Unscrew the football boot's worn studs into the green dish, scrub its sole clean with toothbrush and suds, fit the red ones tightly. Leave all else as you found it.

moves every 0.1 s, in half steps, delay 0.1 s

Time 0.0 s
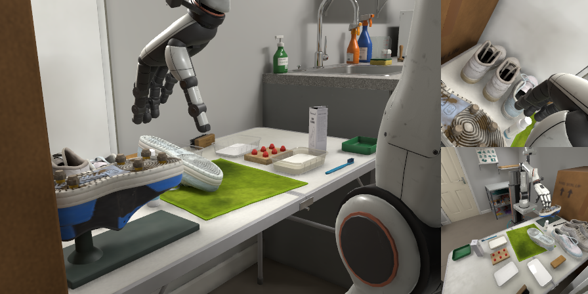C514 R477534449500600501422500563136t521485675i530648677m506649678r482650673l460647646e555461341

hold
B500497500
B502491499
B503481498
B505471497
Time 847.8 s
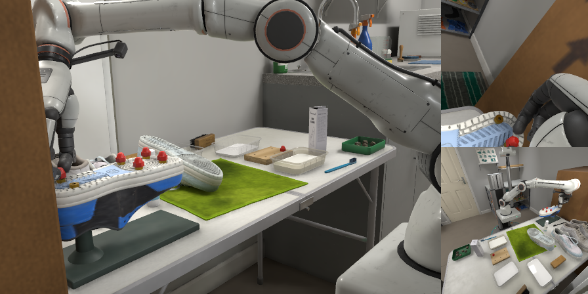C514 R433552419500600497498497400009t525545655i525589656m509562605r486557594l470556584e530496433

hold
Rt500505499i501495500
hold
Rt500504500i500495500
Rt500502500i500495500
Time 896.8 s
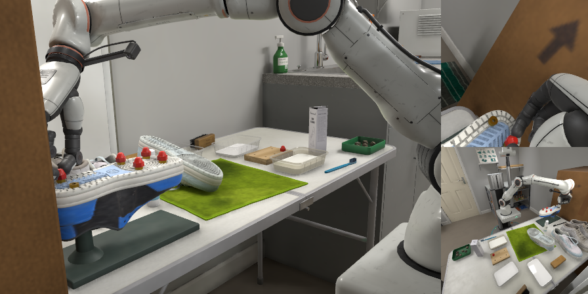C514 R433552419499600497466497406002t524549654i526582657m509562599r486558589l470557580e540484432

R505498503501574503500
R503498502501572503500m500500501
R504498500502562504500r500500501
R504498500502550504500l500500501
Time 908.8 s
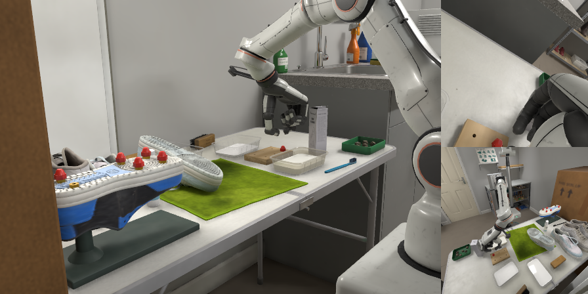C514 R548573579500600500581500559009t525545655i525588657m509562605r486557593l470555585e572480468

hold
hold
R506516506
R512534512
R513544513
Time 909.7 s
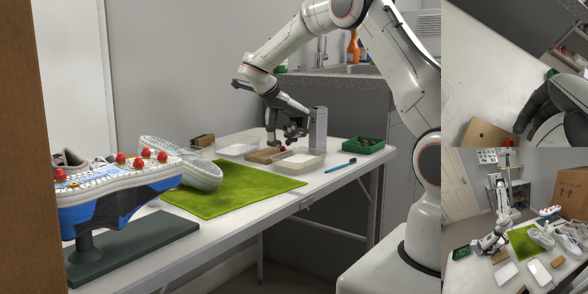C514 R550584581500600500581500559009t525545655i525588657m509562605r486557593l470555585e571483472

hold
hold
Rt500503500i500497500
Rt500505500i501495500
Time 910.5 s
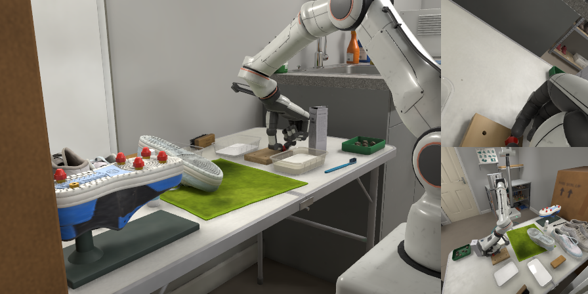C514 R550586581500600500581500559001t525550655i526582658m509562605r486557593l470555585e571483472

Rt500500499i500498498l500501499
Rt500503498i501497497m500500497r499501497l500501497
Rm500499495r500500496l501501496
Rt500506498i500495498r500500496l501501496
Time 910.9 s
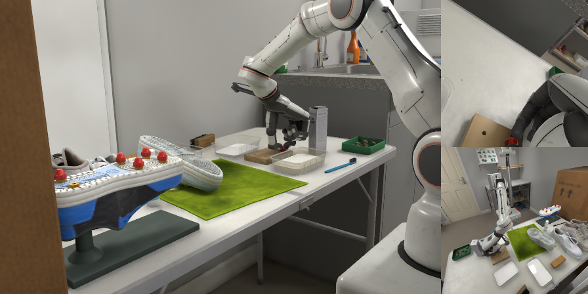C514 R550586581500600500581500559001t525549655i526581656m509562602r486557591l470556582e571483472

R500494500i500495498m500500495r500500496l501501496
R500490500t500507498i501494498m500500495r500500496l501501497
R501484498i501493497m500500496r500501496l500501497
R501478498t500506497i501494497m500500496r500501496l500501497
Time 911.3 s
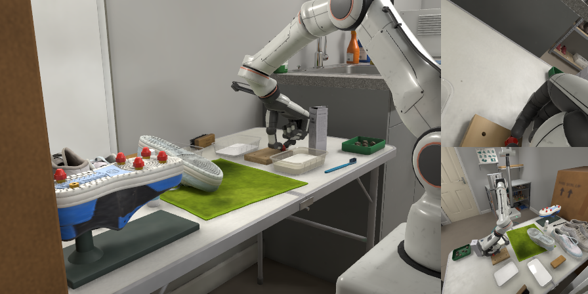C514 R550584581500600500581500559001t524549655i526581657m509561596r486558586l470557577e571483472

R501472498t500504498i501496498m500500496r499501496l500501497
R501468498t500503498m500501497r499502498
R501468498m500501500l501500500
R500478500r500501501
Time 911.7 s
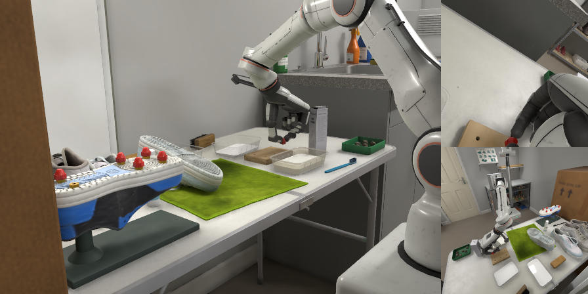C514 R550578581500600500581500559001t524549655i526581657m509562593r486559582l470558575e572481470

Rm500500502l500499501
hold
hold
R480486464500476500500
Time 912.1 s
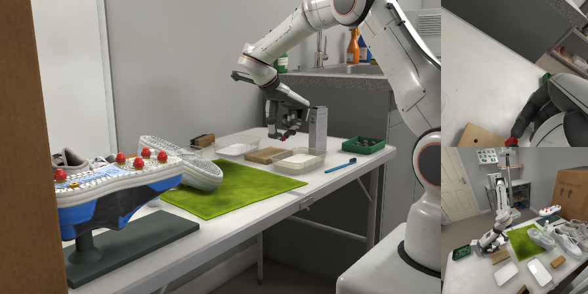C514 R550577582500600500581500559001t524549655i526581657m509562594r486559583l469558576e572482470

R457472429500450500500
R442460403502436501500t500504499
R438462396500430500500i501495497m500501499
R434460394500428500500t501505498m500501497r500501498l501501499
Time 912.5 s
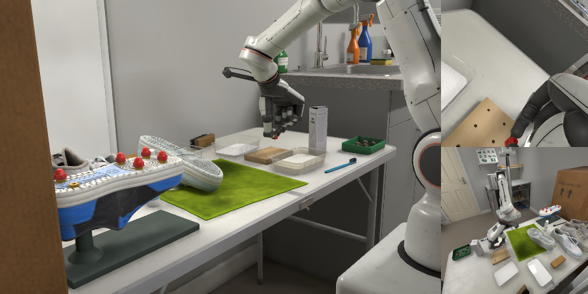C514 R539570563501600501548499588001t524549655i526581657m509562594r486559583l469558576e579468451

R434458394499426502500t501506497i501494497m500501497r500501497l501501498
R435458392499424502500m500501497l500501498
R435460392498426503500t500507497i501493497r499501498l500501498
R436462397496428502500m500500498
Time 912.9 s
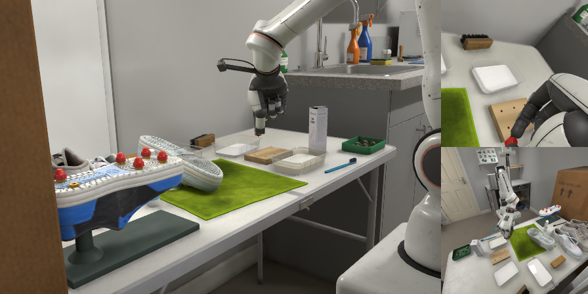C514 R526563543501600502500498600002t525549655i526581657m509564591r486560581l469559573e587462435

R437462400496430502500r500501499
R439464404496432502500
R443468409496436502500
R446472413496438502500
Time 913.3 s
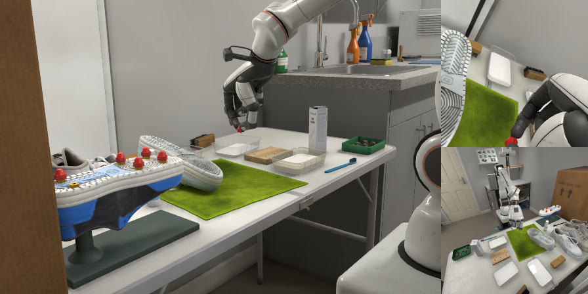C514 R511555520502600502446499584002t524549655i526581657m509564589r486561580l469559573e598460420

R446472413496440502500
R443474409496438502500
R440472407495436504500
R436472402493432503500
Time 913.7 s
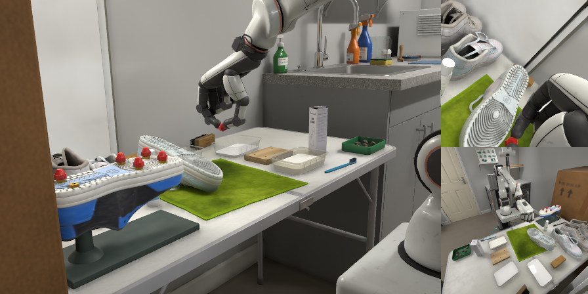C514 R499549500501600503414500551002t524549655i526581657m509564589r486561580l469559573e602460417

R435472396494428501500
R431476391494426501500
R430476389494424501500
R432478392494426501500
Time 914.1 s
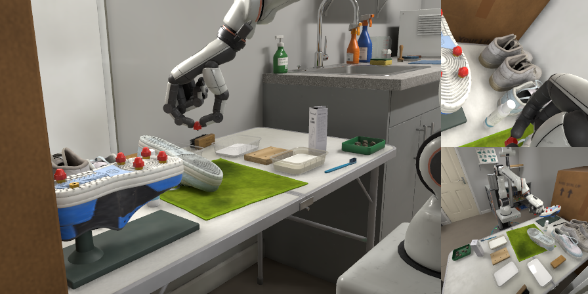C514 R484544477502600503400502499002t524549655i526581657m509564589r486561580l469559573e597460421

R431478391494426501500
R430480389494426501500
R432484390494426501500
R432484392494426501500
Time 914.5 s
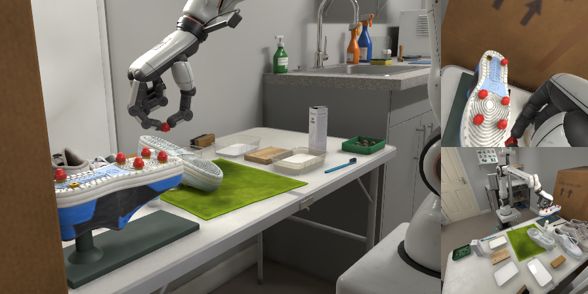C514 R470541457501600503412502452002t524549655i526581657m509564589r486561580l469559573e588461426

R432484390493426500500
R432484390496428500500
R432486390496426500500
R439486401496434500500
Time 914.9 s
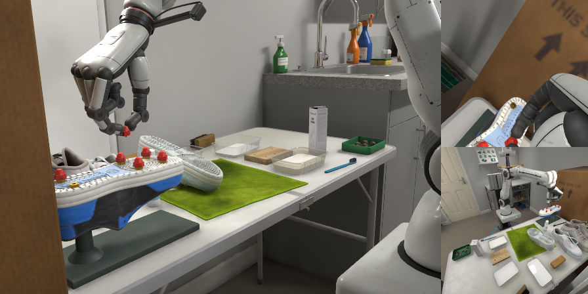C514 R453537430500600503458503409002t524549655i526581657m509564589r486561580l469559573e561470431

R447490415496444500500
R455496425496450500500
R462518436496458500500
R473536455497470501500
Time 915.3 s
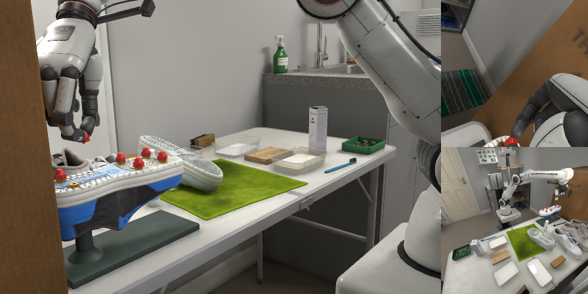C514 R443536415500600502491502400002t524549655i526581657m509564589r486561580l469559573e545480430

R488542478498486499500
R499534494
R503518499t500506498i501494497r499500499
R504504500499500502500t500504498i501496497
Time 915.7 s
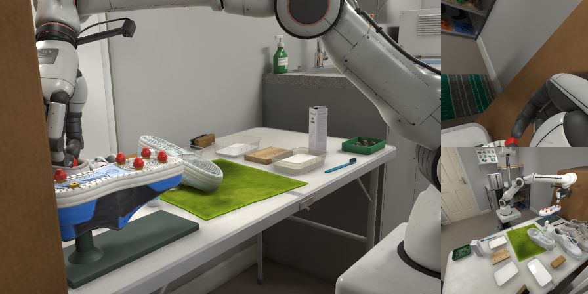C514 R441545411501600501501501400002t524549655i526581657m509564589r486561580l469559573e537487428

Rt500503499i501496498m500500501r500500501l501499501
Rm500499503r500499502l501499502
Rm500499504r500499503l501499503
Rt500503498m500499504r500499503
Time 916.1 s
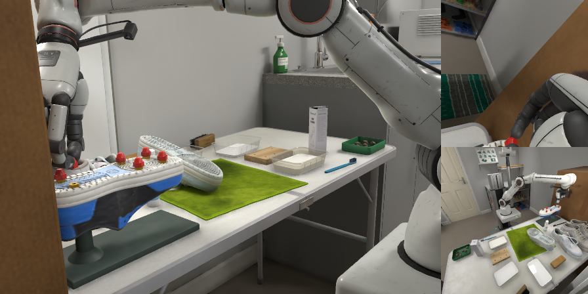C514 R441545411500600501501501400002t524549655i526581657m509563591r486560581l469558574e537486428

R503496502
hold
hold
hold
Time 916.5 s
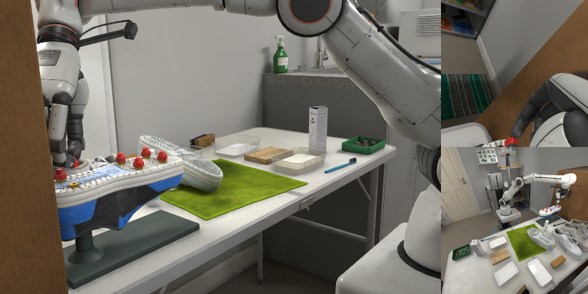C514 R441545411500600501501501400001t524549655i526581657m509562594r486560584l469558576e537486429

R504516500
R503532502
R503532502
R502518501500504500500l501499501
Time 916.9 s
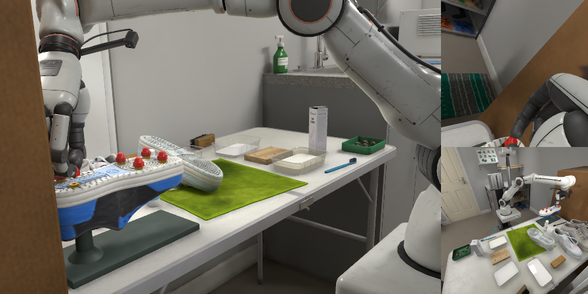C514 R441550412500600501501501400001t524549655i526581657m509562594r486560584l469558576e538486429

R502506501500526500500
R503500502502552501500t501504499l501500500
R502500504501570503500t501505499i501495498m500501499r500500499l500501499
R504500505501578503500t501505498m500501497r500501497l500501498
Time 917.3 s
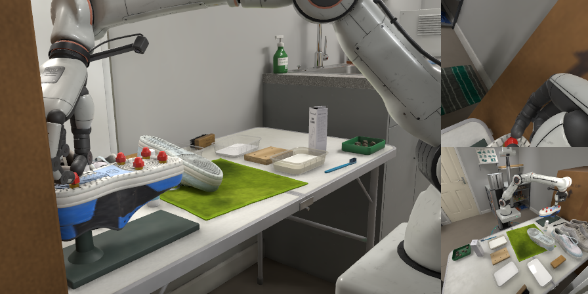C514 R441551412501600501475502403001t524549655i526581657m509562594r486559584l470558576e543481428

R504500505501580503500t501506498i501494497m500501497l500501497
R505500503501578503500m500501497r499501497
R505500503501572503500t501507497i501493497
R506500501502564504500m500500498l500501499
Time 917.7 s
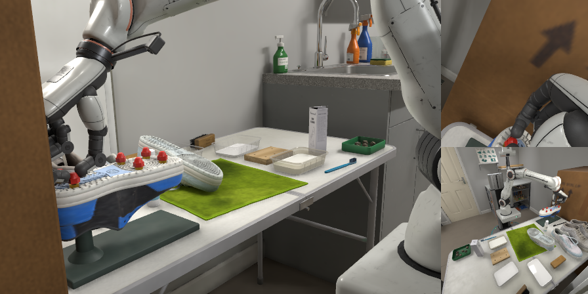C514 R441551412502600500425501433002t524549655i526581657m509564590r486560581l469559573e560469425

R506500501502558504500r500501499
R506500501502554504500
R506500501502550501500
R504500500502546501500
